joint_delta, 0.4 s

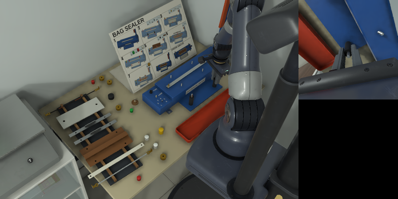R joints 46 46 103 0 31 -115, 333 -279 55, 0 0 -100, 94 -35 0, 17. Torso joints 532. Base. Camera -176 714 1185, 44 -47 -76, -73 -68 0

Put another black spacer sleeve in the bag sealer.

R500505500501496499483 B500500500
